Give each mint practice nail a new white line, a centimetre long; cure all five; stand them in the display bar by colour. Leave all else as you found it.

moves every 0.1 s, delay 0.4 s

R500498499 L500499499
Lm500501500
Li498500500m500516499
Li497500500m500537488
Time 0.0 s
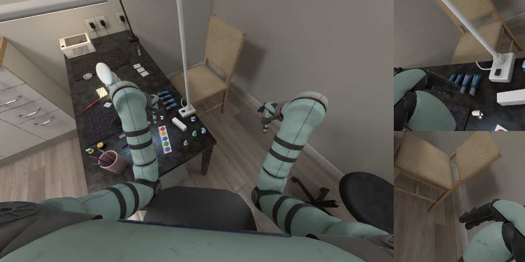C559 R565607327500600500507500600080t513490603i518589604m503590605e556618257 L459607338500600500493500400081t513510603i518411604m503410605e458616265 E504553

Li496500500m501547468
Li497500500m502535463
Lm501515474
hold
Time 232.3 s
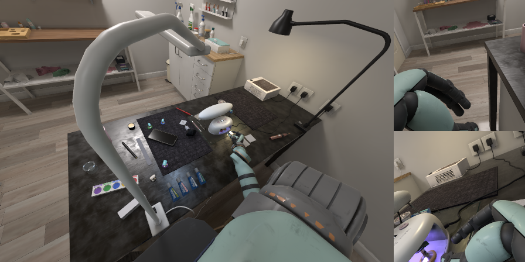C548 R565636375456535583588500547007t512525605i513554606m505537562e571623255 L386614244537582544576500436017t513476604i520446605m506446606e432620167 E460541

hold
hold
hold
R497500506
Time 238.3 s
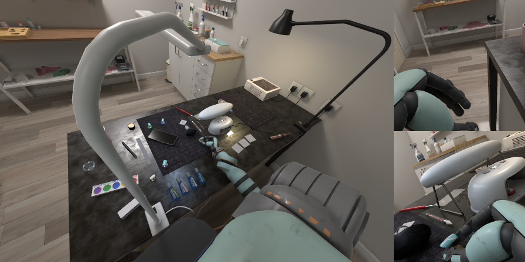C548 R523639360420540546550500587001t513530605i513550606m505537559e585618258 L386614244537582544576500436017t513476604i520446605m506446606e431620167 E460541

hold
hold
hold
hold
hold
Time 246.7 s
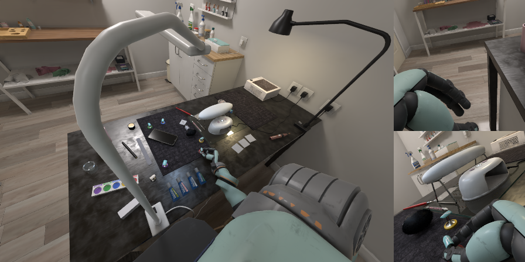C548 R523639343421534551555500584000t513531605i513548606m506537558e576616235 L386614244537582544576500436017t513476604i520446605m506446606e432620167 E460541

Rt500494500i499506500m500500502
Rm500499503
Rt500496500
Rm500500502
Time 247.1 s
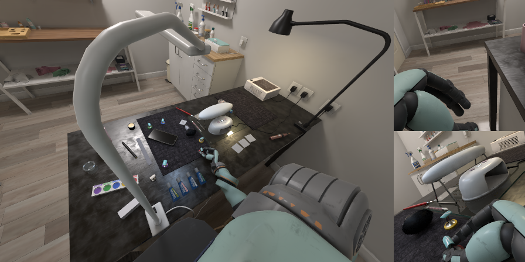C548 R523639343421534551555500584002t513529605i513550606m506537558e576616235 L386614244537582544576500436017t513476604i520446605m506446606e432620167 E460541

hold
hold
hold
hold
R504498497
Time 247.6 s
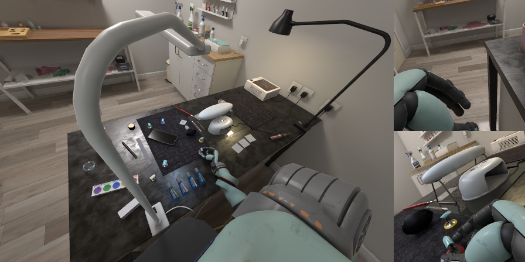C548 R523639343421534551555500584009t512524605i513555606m506536561e576616235 L386614244537582544576500436017t513476604i520446605m506446606e432620167 E460541

R510498493
R517495490m500500501
R521490487
R519487487
R516487490
R511490493
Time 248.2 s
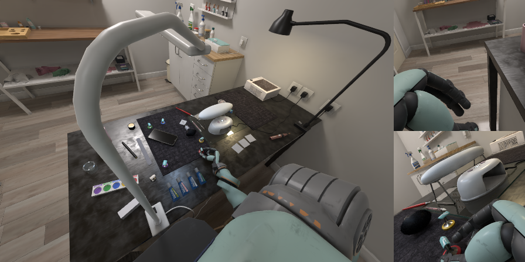C548 R524639342421534551555500584010t512523605i512556606m506537562e577615233 L386614244537582544576500436017t513476604i520446605m506446606e432620167 E460541

hold
hold
hold
R492491507
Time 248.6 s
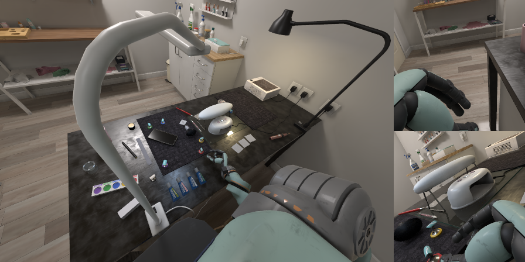C548 R532634336421535551555500584010t512523605i512556606m506536562e584609228 L386614244537582544576500436017t513476604i520446605m506446606e431620168 E460541

R483483515
R475480522499499499500e499516533
R468481528e495520543
R464485531499500498500e490521551
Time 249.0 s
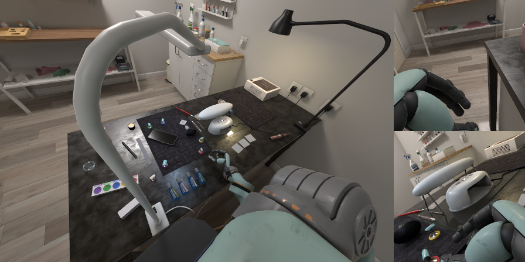C548 R534634336421534551555500584010t512523605i512556606m506536562e585608227 L386614244537582544576500436017t513476604i520446605m506446606e431620167 E460541

R462490533499500498500e482521552
R461494533e473519547
R461497533499500499500
R461498533499500498500
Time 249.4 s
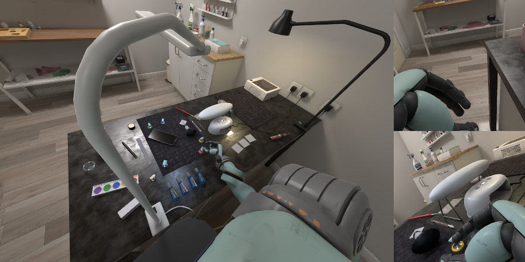C548 R525627343421535550554500584010t512523605i512556606m506537562e583615241 L386614244537582544577500436017t513476604i520446605m506446606e432620168 E460541

R461500533499499498500e466507542
R461504532499499498500e470502543
R463507532499500498500e472498541
R467512528499500499500e473497533
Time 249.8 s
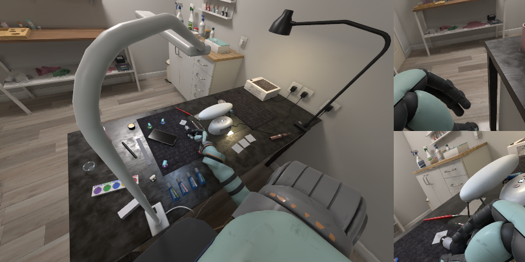C548 R505624360422538550554500584010t512523605i512556606m506537563e572623262 L386615244537582544577500436017t513476604i520446605m506446606e432620167 E460541

R473516523499500499500e475497523
R481514516
R488510510
R495505504
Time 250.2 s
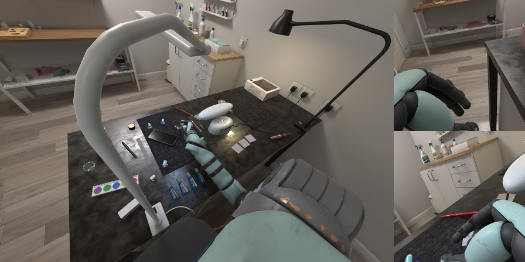C548 R488626375423541549553499585010t512523605i512556606m506537563e558625280 L386614244537582544577500436017t513476604i520446605m506446606e432620167 E460541

hold
hold
hold
hold
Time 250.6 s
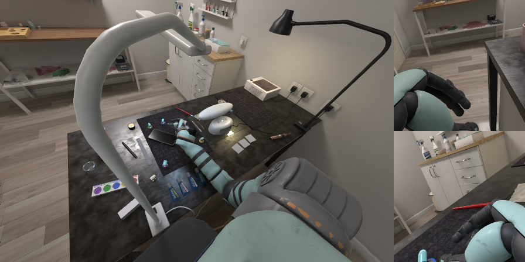C548 R478632383423542549553499585010t512523605i512556606m506537563e549624288 L386614244537582544576500436017t513476604i520446605m506446606e432620167 E460541

R494504504
R487510508499499500500
R483511510
R483510510e486494515
R486507508e491493516
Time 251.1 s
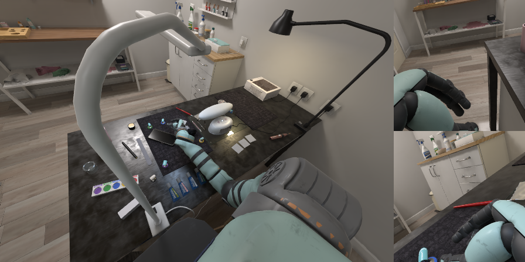C548 R478633383423542549553500585010t512523605i512556606m506537563e549624288 L386614244537582544576500436017t513476604i520446605m506446606e432620167 E460541

R490502506e493494513
R493500504
R495499503
R498499502
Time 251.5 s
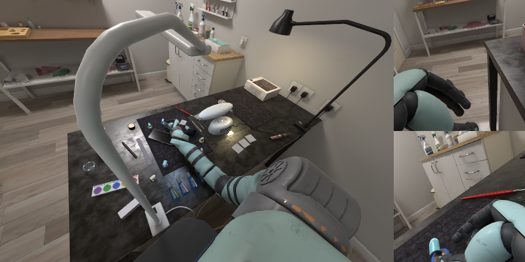C548 R471638387423542548553500585010t512523605i512556606m506537563e543622292 L386614244537582544577500436017t513476604i520446605m506446606e432620167 E460541

hold
hold
hold
Rt500505500i501493500
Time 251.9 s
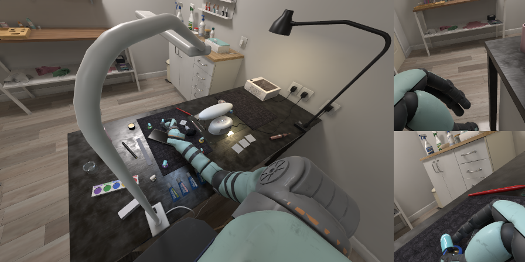C548 R467639390423542548553500585010t512523605i512556606m506537563e540620296 L386614244537582544577500436017t513476604i520446605m506446606e432620167 E460541

hold
R501498499t500505500i501493500
Rt500505500i501493500
Rt500505500i501493499
R501498500t500505500
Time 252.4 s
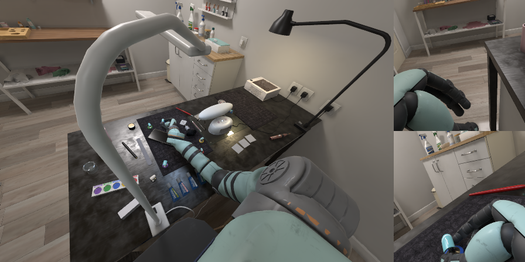C548 R467639390423542548553500585006t513525605i513552606m506537563e540620296 L386614244537582544576500436017t513476604i520446605m506446606e432620167 E460541

Rt500503499i500495499
Rt500504498i500495498m500500498
R501497499m500500497
R503489497
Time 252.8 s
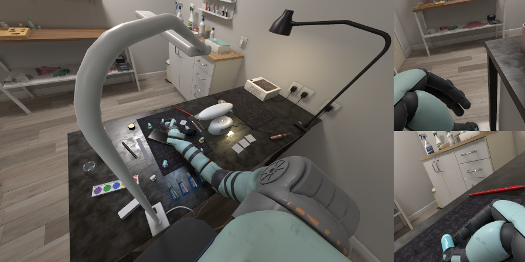C548 R467639390423542548553500585000t513530605i514546606m506537563e540620296 L386614244537582544576500436017t513476604i520446605m506446606e432620167 E460541

R507481493500501500500t501504499i501496499m500500498
R518478483500503500500
R528477473501505500500e520510475
R535478469501507501500e529509476
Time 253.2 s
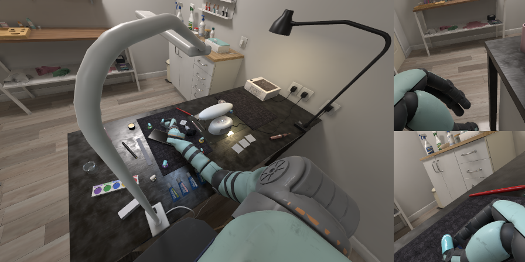C548 R467638390423542548553500585000t512529605i514545606m506537560e540620296 L386614244537582544576500436017t513476604i520446605m506446606e432620167 E460541

R539480469501507501500e530507475
R543484474501507501500e527506471
R546489479501508501500e525503470
R549493483502508501500e526501470
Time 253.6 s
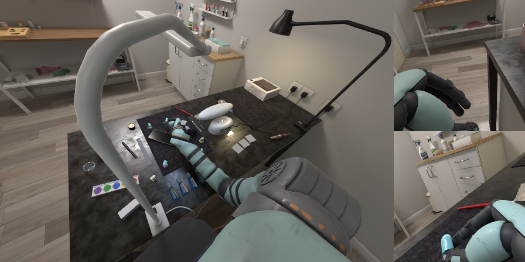C548 R474630383425542551556500583000t513529605i514545606m506537559e546623289 L386615244537582544576500436017t513476604i520446605m506446606e432620167 E460541

R552496487502509501500e526499472
R553498489501509501500e526497473
R553499490501509501500e525494474
R553500492502509501500e524493475
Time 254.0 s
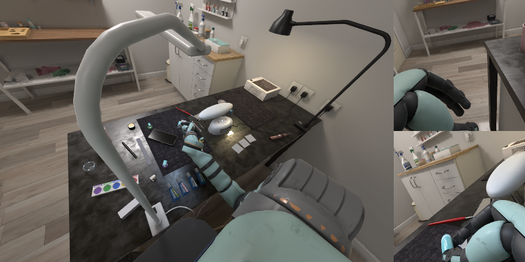C548 R495623371431541560566500575000t513529605i514545606m506537559e559625277 L386614244537582544576500436017t513476604i520446605m506446606e432620167 E460541

R553501493502509501500e523492476
R552505497501508501500e521491479
R551509502501508501500e516492483
R549514508501508501500e508495488
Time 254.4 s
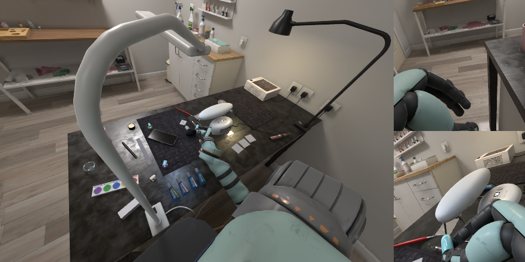C548 R518623366439539569575500566000t513529605i514545606m506537559e570624265 L386615244537582544576500436017t513476604i520446605m506446606e432620167 E460541

R547517512501507501500e505497495
R541518514501507501500e505498501
R535518514501506500500e502500505
R525513511501504500500e497503504
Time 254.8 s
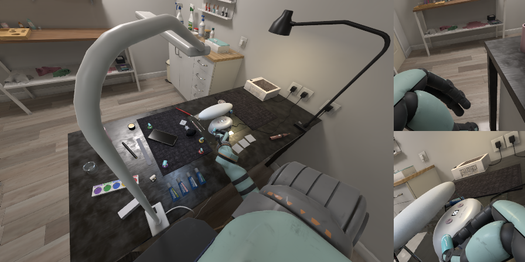C548 R541626367447536577582500557000t513529605i514545606m506537559e580620256 L386615244537582544576500436017t513476604i520446605m506446606e432620168 E460541

R517508507500503500500e495503503
R509503503
hold
hold
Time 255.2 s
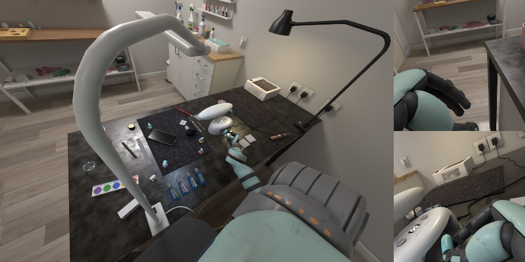C548 R558634373454535582587500549000t513529605i514545606m506537559e582619256 L386615244537582544576500436017t513476604i520446605m506446606e432620167 E460541

hold
R500498500
R500498501
R498500505501501501500
R495501510
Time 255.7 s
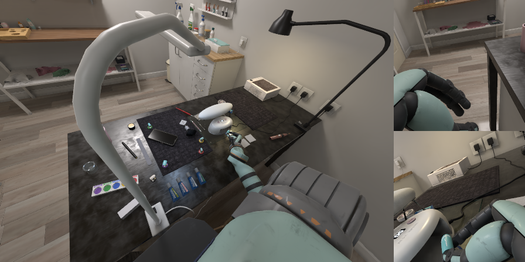C548 R562636374455535582588500548000t513529605i514545606m506537559e581619257 L386614244537582544576500436017t513476604i520446605m506446606e432620167 E460541

R494501512
R494499513
R494499513
R493499512
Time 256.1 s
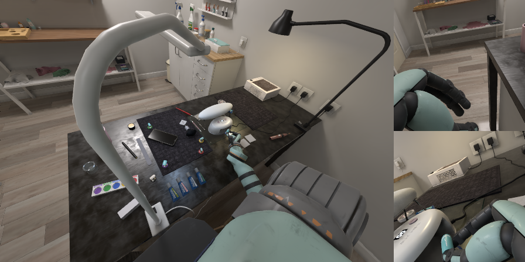C548 R561636376456534583588500547000t513529605i514545606m506537559e580620258 L386614244537582544577500436017t513476604i520446605m506446606e431620167 E460541

R493498512e497501514
R494498512
R495500510
R496499508
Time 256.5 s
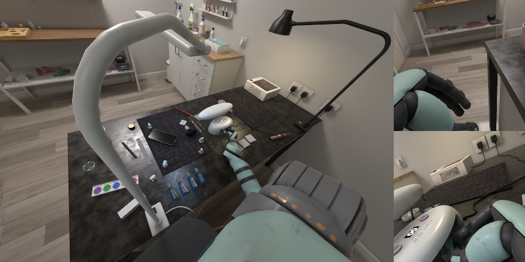C548 R558637382456534583588500547000t513529605i514545606m506537559e577622263 L386614244537582544576500436017t513476604i520446605m506446606e432620167 E460541

R498500505
R499501502
R499500500
hold
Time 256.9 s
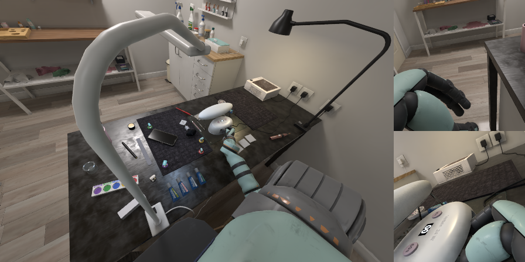C548 R555637387456534583588500547000t513529605i514545606m506537559e575622269 L386614244537582544576500436017t513476604i520446605m506446606e432620167 E460541

hold
hold
Rt501502499i500498499
Rt499500500i500499500
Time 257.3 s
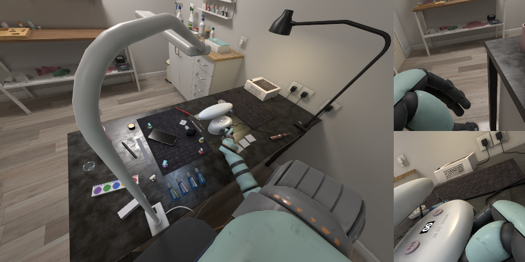C548 R554638388456534583588500547000t513529605i514545606m506537559e574623271 L386614244537582544576500436017t513476604i520446605m506446606e432620167 E460541

Rt500499500i500501500
Rt500498500i500502500
Rt500498500i500502500
Rt500497500i499507501
Rt500495500i498514500m500500501
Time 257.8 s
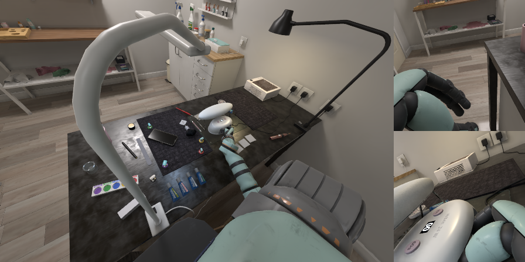C548 R554638388456534583588500547000t513529605i514545606m506537559e574623271 L386614244537582544576500436017t513476604i520446605m506446606e432620167 E460541

Rt500497500i498513500m500500502
Rt501500500i499505499m500500503
Rt500502500i500499499
hold
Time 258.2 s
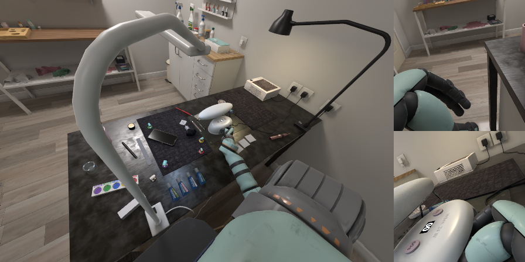C548 R554638388456534583588500547002t512526605i514545606m506537559e574623271 L386614244537582544576500436017t513476604i520446605m506446606e432620167 E460541

hold
R503498496
R506498489
R510497482
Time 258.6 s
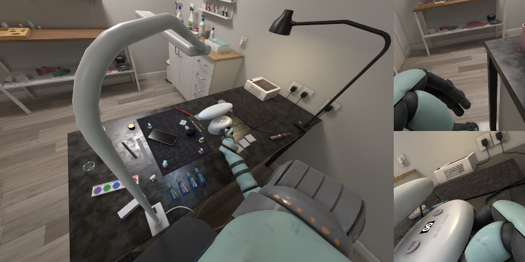C548 R554638388456534583588500547008t513524605i513554606m506537562e574623271 L386614244537582544576500436017t513476604i520446605m506446606e432620167 E460541

R513496476e513496478
R513496475e513495477
R511497479e509495480
R508497486
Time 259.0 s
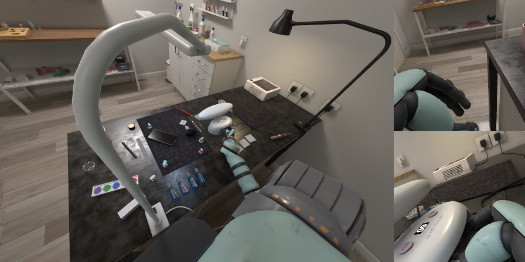C548 R556637385456534583588500547007t512525605i513553605m506537562e575622268 L386614244537582544576500436017t513476604i520446605m506446606e432620167 E460541

hold
hold
hold
hold
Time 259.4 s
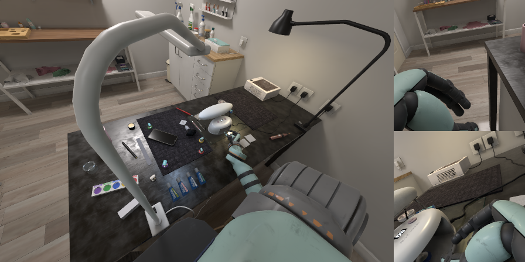C548 R561636376456534583588500547007t512525605i513553605m506537562e580620259 L386614244537582544576500436017t513476604i520446605m506446606e431620167 E460541

R491493493500497500500t500498500i500502500
R481487486500495500500
R472482480500493499500i500502500
R466479478499490499500e509495490
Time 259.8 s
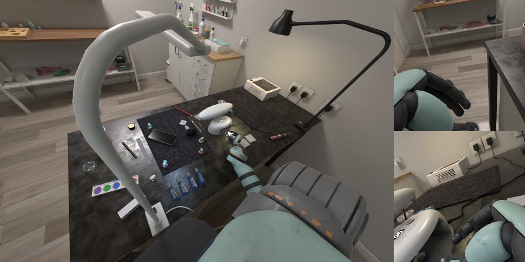C548 R561636375456534583588500547007t512525605i513553605m506537562e580620257 L386615244537582544576500436017t513476604i520446605m506446606e432620167 E460541

R461480480499488499500e510495496
R457483483500488499500e506497502
R453487488500487499500e502500509
R451490493499486499500e500502517
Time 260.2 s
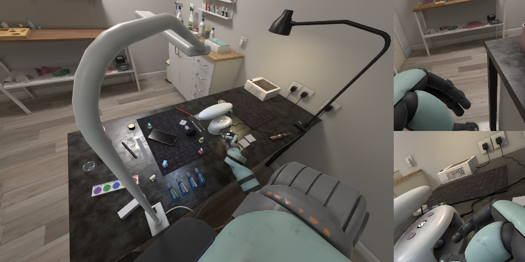C548 R552631369449535579584500554010t512523605i513555605m506537562e581619254 L386614244537582544577500436017t513476604i520446605m506446606e432620167 E460541

R450494497499486499500e498504523
R450496500499485499500
R450497502499485499500
R450498503499486499500
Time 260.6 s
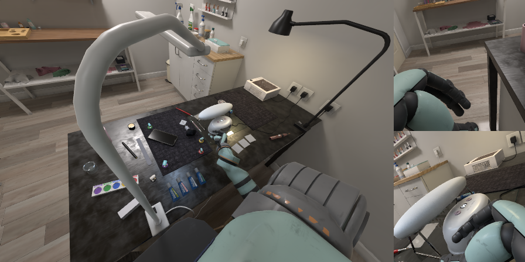C548 R534625362438537570575499567010t512523605i513555605m506537562e582619254 L386615244537582544577500436017t513476604i520446605m506446606e432620168 E460541

R450499503499486499500e489502535
R451500505499485499500e489499539
R451502509499485499500e485498541
R452504513499486499500e482496542
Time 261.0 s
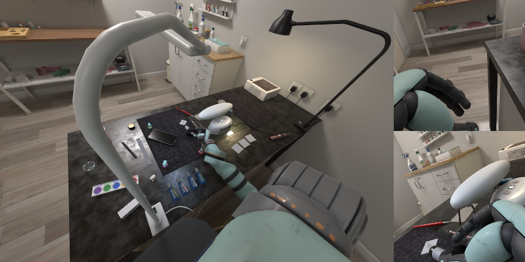C548 R509624362425539553557499582010t512523605i513555605m506537562e580621265 L386614244537582544576500436017t513476604i520446605m506446606e432620167 E460541

R454507518499487499500e480493544
R458511523499488498500e479489545
R464512524499490498500e479487541
R470510523499491499500
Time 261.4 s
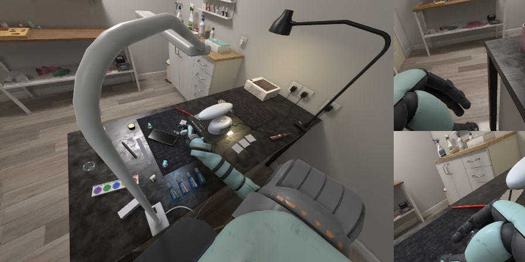C548 R486625364416541535539499592010t512523605i513555605m506537562e573621281 L386614244537582544577500436017t513476604i520446605m506446606e432620167 E460541

R479507518500493500500
R487504513500496500500
R494501507
hold
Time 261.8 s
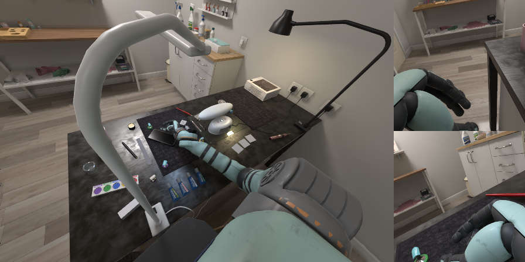C548 R468630373412543521523500597010t512523605i513555605m506537562e564618298 L386615244537582544577500436017t513476604i520446605m506446606e432620167 E460541

hold
R493504501
R484509502500499499500
R480511503
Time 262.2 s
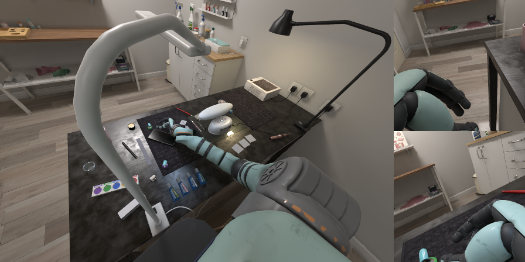C548 R463633378411543516518500598010t512523605i513555605m506537562e559614306 L386615244537582544577500436017t513476604i520446605m506446606e432620167 E460541

R481511503
R484507502
R487502501
R491500501
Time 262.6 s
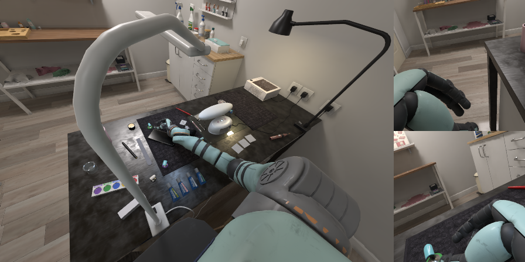C548 R458636378411544515517500599010t512523605i513555605m506537562e555615306 L386615244537582544577500436017t513476604i520446605m506446606e432620167 E460541

R494499501
hold
hold
hold
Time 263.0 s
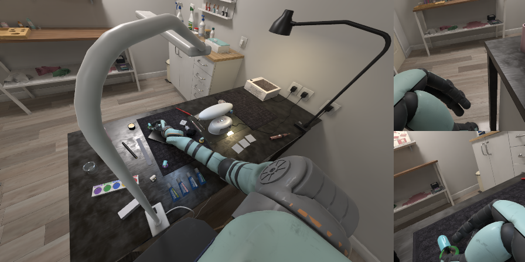C548 R451639380411544515517500599010t512523605i513555605m506537562e546615306 L386615244537582544576500436017t513476604i520446605m506446606e432620167 E460541

Rt500507500i500495500
R501498500
Rt500507500i500494500
Rt501506500i501494500
Rt501506500i501494500
Rt500506500i501494500
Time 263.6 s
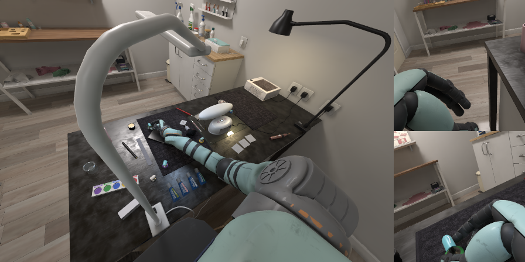C548 R450639380412544515517500599008t512524605i513554606m506537562e544615306 L386615244537582544576500436017t513476604i520446605m506446606e432620167 E460541

Rt500505498i500496498
Ri500495498m500500498
Ri501496498
Rm500500497
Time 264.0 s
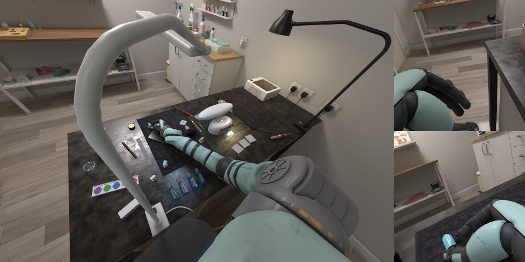C548 R450639380412544515517500599000t513531605i513548606m506537562e544615307 L386615244537582544576500436017t513476604i520446605m506446606e432620167 E460541

hold
hold
R504489497
R509479493500502500500e513500501
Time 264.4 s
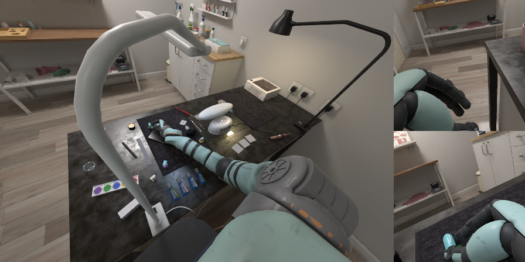C548 R450639380412544515517500599000t513532605i513547606m506537561e544615306 L386615244537582544576500436017t513476604i520446605m506446606e432620167 E460541

R520476484500504501500
R531477476500506501500
R539478472501507501500
R543480473501508501500e531511468
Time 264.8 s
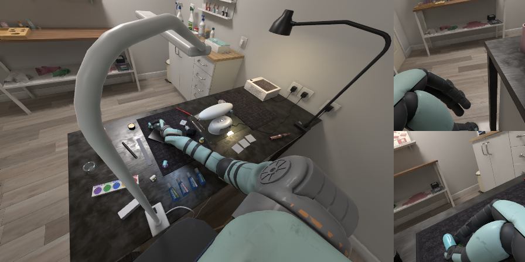C548 R451637379412544515517500599000t512532605i514548606m506537559e546615307 L386615244537582544576500436017t513476604i520446605m506446606e432620167 E460541

R547484478501509502500e531507469
R550488483501509502500
R552493489501509502500
R554497493501510502500
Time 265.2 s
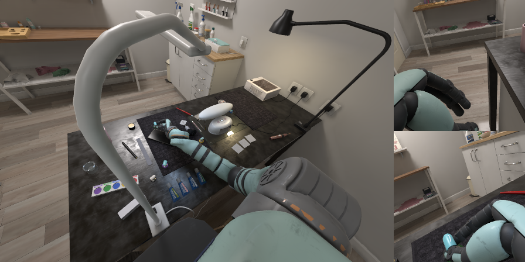C548 R463628370413543523525500597000t512532605i514548606m506537559e557619298 L386614244537582544576500436017t513476604i520446605m506446606e432620167 E460541

R554499495501510501500e528497469
R554499495501510501500e527494470
R554499496501511502500e525493469
R555499496501511502500
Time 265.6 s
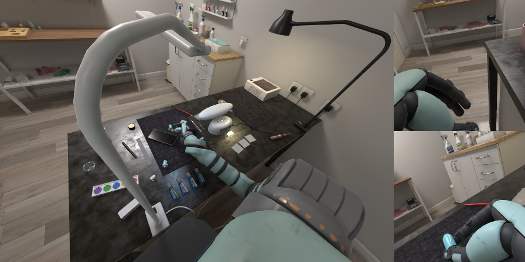C548 R484623363416541535538499593000t512532605i514548606m506537559e571621284 L386615244537582544576500436017t513476604i520446605m506446606e432620167 E460541

R555500496501510501500
R554501498502510501500
R554505502502511501500t501504499e513491475
R552509506501510501500
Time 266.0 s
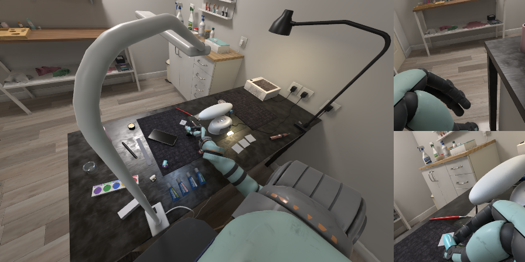C548 R508622362421539547551500586000t512532605i514548606m506537559e583619270 L386614244537582544576500436017t513476604i520446605m506446606e432620167 E460541

R550514513501509501500
R547518518501509501500
R540518519501508501500e497502502
R533518518500507501500e497503507
